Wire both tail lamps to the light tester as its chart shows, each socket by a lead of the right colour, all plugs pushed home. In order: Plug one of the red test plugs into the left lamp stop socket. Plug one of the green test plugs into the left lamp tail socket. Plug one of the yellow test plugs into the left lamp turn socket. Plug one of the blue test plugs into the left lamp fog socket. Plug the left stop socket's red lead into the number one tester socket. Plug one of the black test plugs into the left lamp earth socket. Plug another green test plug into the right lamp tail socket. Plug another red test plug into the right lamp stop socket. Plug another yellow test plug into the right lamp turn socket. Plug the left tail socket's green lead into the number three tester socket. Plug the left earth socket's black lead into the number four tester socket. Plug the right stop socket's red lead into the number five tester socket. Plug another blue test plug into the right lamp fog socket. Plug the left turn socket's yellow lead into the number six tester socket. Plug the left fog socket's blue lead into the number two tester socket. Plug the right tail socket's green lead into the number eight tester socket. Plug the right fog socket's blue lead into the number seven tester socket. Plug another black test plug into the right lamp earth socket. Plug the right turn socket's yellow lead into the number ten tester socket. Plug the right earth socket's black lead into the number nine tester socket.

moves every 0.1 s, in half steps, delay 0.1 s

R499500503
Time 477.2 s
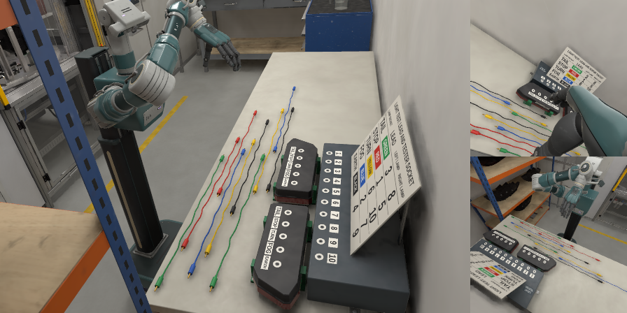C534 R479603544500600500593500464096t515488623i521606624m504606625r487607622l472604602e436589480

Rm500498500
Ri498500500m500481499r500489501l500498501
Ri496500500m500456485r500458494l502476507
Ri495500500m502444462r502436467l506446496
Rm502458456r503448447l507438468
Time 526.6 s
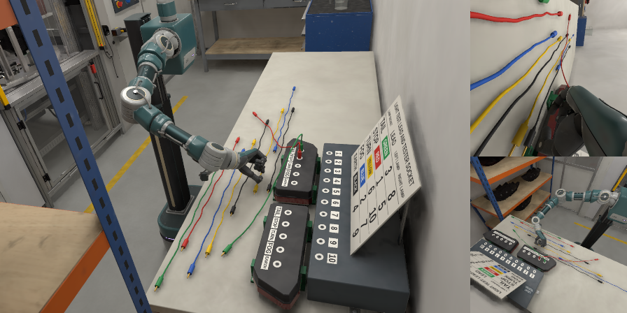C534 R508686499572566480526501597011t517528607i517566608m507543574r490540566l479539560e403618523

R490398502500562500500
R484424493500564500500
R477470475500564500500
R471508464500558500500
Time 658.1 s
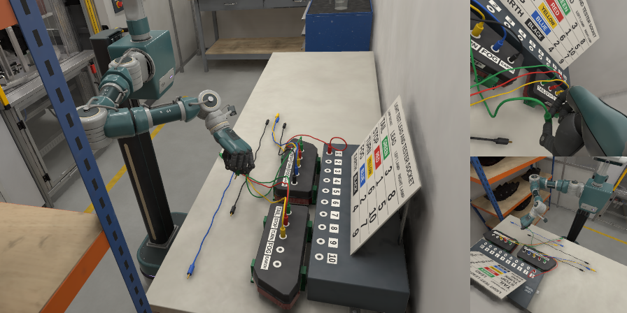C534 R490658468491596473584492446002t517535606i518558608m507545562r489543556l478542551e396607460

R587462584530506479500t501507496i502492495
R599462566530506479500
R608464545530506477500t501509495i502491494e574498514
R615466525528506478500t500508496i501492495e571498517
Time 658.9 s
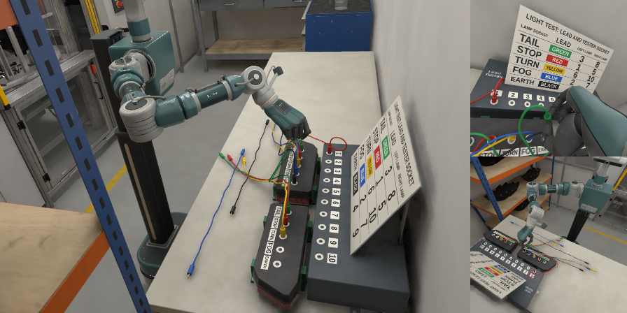C534 R541643486520597517576495435002t517535606i518558608m507545562r490544555l477542551e432608467

R607500488524506480500t502516491i503484490
R580542490525506477500t502517490i503484489
R548578490525506477500t502518490i503482489e508548510
R516596491522506480500e492550501
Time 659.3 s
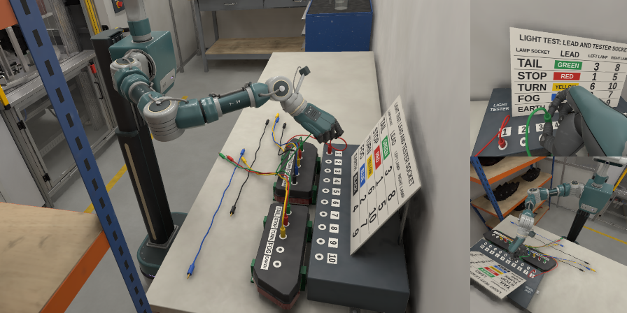C534 R559647485533589532573497432001t517535606i520558608m507545562r490544555l477542551e441612472

R499592496516506487500
R495580498508504493500
R496552501t503514492i503486490
R497526503t502510495i501490493l501501499
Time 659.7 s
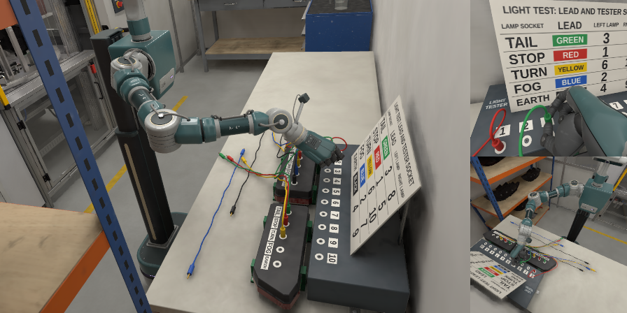C534 R560666484540583539571499430002t516535606i518558608m507545562r490544555l477542551e439622472

R496504501499500498500t502508496i502491494
Rl501500500
hold
R499500503
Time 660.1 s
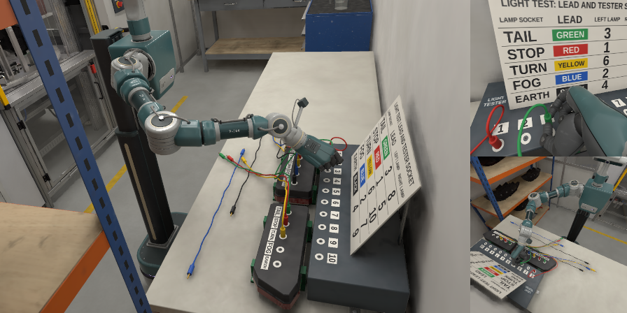C534 R560667484541582539571498430002t517534606i518558608m507545562r490544555l478542550e439623472

R500504504495500504500
R497510508490500508500
R496512506490500508500
R495512504
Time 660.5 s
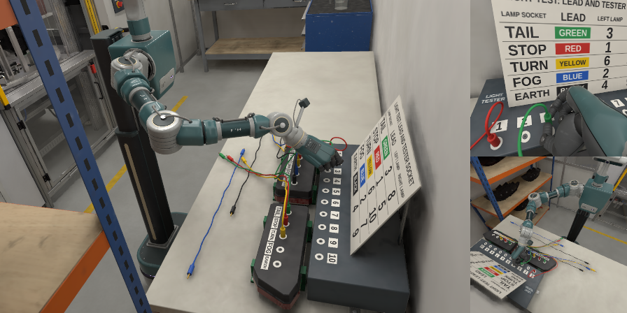C534 R560668485538585536571498430002t517534606i518558608m507545562r490544555l478542550e440623473

R496510501
R496510500
R496508500
R496504500
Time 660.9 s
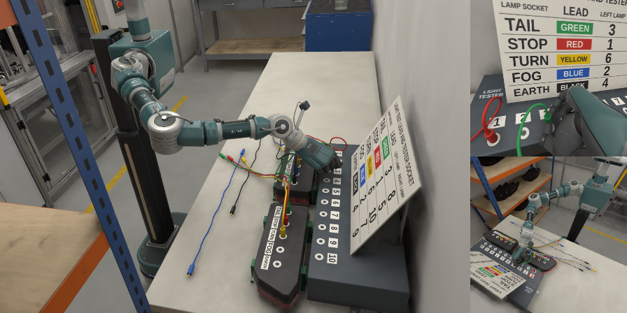C534 R559671484537586535571498430002t517534606i518558608m507545562r490544555l478542550e440623473

R495504498
R492506497t501511495i502490494r500499500
Rt501513494i503488493
Rt501515493i503487492
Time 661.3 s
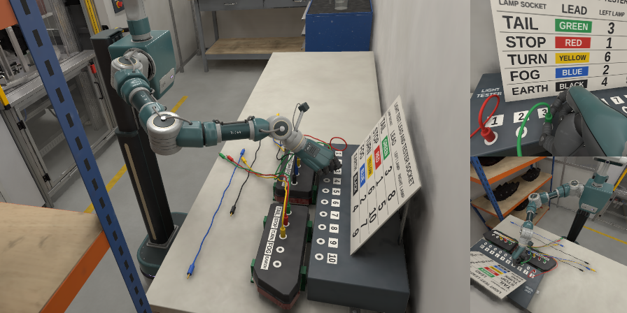C534 R558672483537586535571498430002t518534606i519557608m507545562r490543555l478542550e439624473

Rt501516492i501485490
Rt502518490i498485489
Rt503519489i503483488
hold
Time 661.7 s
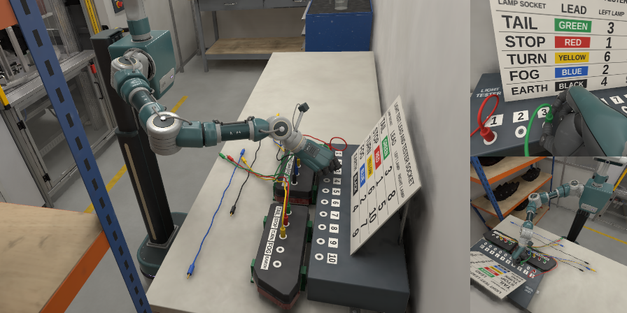C534 R558672483537586535571498430002t517534607i518557608m507545562r490543556l478542550e439624473

hold
R497504503
R497508503
R499512503
R499512503
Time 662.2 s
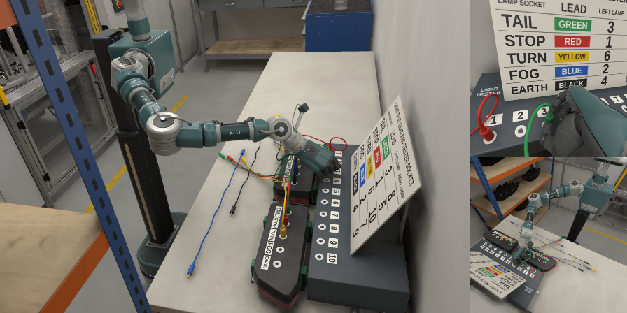C534 R558673483537586535571498430002t518534607i519557608m507545562r490543556l478542550e439624473

R497514503
R497516503
R499518503
R499518503
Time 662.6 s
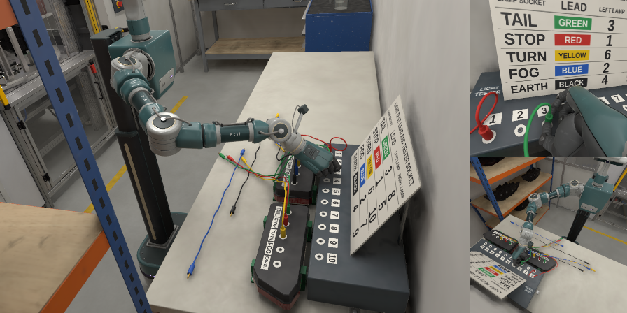C534 R558673483538586535571497430002t519534607i519557608m507545562r490543556l478542550e439625473

R497520503
R497522503
R497518503
Rt500519489
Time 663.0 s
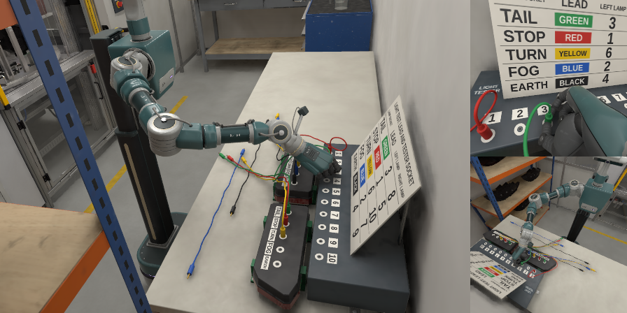C534 R558674483538586535571497430002t519534607i519557607m507545562r490543556l478542550e439625474

hold
hold
R497506503t500513494i502489494
R497500503500500500500t500503499i501497499
R497498503t500499500i500501500
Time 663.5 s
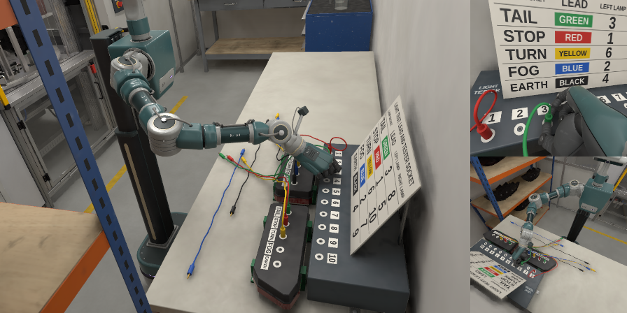C534 R558674483538586535571498430002t519534607i520557607m507545562r490543556l478542550e439625473

Rt500498500i499502500
Rt500497501i499503500
R496494501t500497501i499503500
R486480491t500495501i499506500m500499503r500499502l500499501
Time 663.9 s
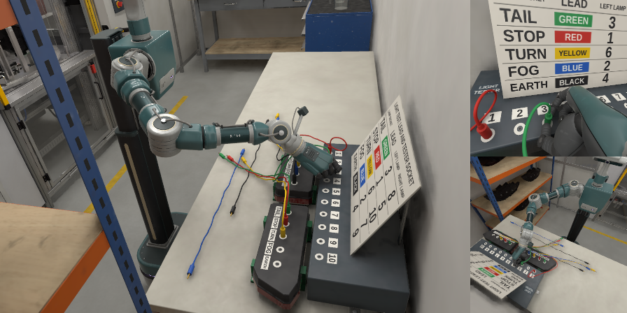C534 R558674483538586535571498430007t519531607i519560607m507545562r490543556l478542550e439625473

R476460482t499497499i499505500m500499506r500497503l501498505e477476481
R473432487500496500500r500498506l500499504
R480408504500492500500m500500506r500499504l501498504
R485398534500490500500t499501500m500500506l501499504
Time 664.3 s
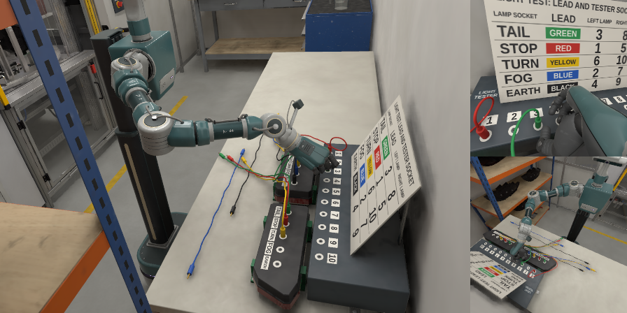C534 R554661480537586536573497432012t518528606i518565607m507544568r490540561l478540555e434619469

R485408564501488502500r500500502l501499504
R482440595501486502500m500499503r500500502l500501503e506478500
R479474614500486500500r500500502l500500502e508492503
R476498624500488500500m500500501r500500502e514502507
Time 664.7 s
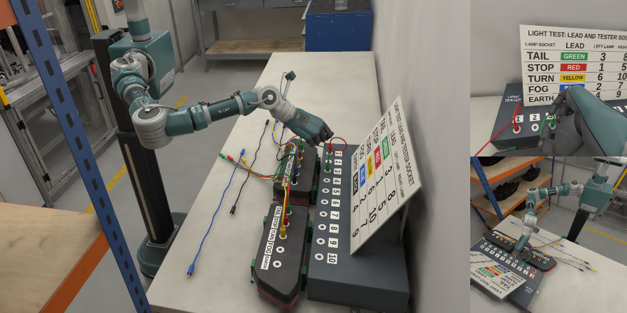C534 R550648495534586539578498438011t517529607i518565607m507544573r490541563l479539559e434615468

R477506625503488501500r500500502e520510512
R477508625503488501500r500500502e525510514
R477508625500488500500e531510518
R477508625500490500500e537512524
